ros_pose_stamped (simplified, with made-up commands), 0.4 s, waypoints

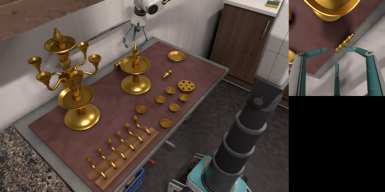R 707 -2 147, 26 -1 -97, 93 27 25, 68, tips 0 -40 199, 35 20 199, -35 21 199. Base. Camera -80 708 791, 50 -51 -70, -71 -71 1
pose: {position: {x: 0.7074, y: -0.0018, z: 0.1470}, orientation: {x: 0.599, y: 0.790, z: 0.077, w: 0.105}}
gripper: {position: 0.0678}
thumb: {thumb_x: 0.0000, thumb_y: -0.0402, thumb_z: 0.1994}
index: {index_x: 0.0353, index_y: 0.0197, index_z: 0.1993}
middle: {middle_x: -0.0346, middle_y: 0.0207, middle_z: 0.1991}
base: {forward: 0.0000, left: 0.0000, turn_left: 0.000}

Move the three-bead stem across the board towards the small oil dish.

pose: {position: {x: 0.7366, y: 0.0495, z: 0.0604}, orientation: {x: 0.703, y: 0.690, z: 0.119, w: 0.123}}
gripper: {position: 0.0682}
thumb: {thumb_x: 0.0000, thumb_y: -0.0404, thumb_z: 0.1995}
index: {index_x: 0.0356, index_y: 0.0193, index_z: 0.1993}
middle: {middle_x: -0.0346, middle_y: 0.0210, middle_z: 0.1992}
base: {forward: 0.0000, left: 0.0001, turn_left: 0.000}
